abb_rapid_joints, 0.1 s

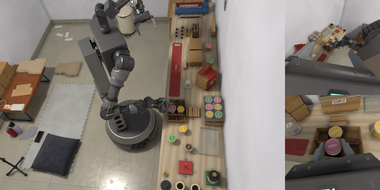R joints -43 12 28 130 -19 -36 -146, 300 -452 892, 76 -20 -61, -26 -97 -1, 53. L joints 101 14 -52 133 -61 1 -57, 311 -97 1378, -3 -87 -50, -99 10 -11, 110. Torso joints 848. Camera -107 -1326 2461, 13 57 -81, 91 -39 -13
T_ROB_R: MoveAbsJ [-42.9,11.7,27.6,129.6,-19.1,-36.4,-145.9], vmax, fine, tool0;
T_ROB_R: g_MoveTo 53.2;
T_ROB_L: MoveAbsJ [101.1,14.4,-52.3,132.8,-61.2,0.7,-57.0], vmax, fine, tool0;
T_ROB_L: g_MoveTo 110.0;
Set_torso [847.8];

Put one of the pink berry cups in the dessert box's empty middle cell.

T_ROB_R: MoveAbsJ [-42.4,10.5,27.1,127.5,-18.2,-34.8,-148.4], vmax, fine, tool0;
T_ROB_R: g_MoveTo 50.0;
T_ROB_L: MoveAbsJ [101.1,14.5,-52.3,132.9,-61.2,0.6,-57.0], vmax, fine, tool0;
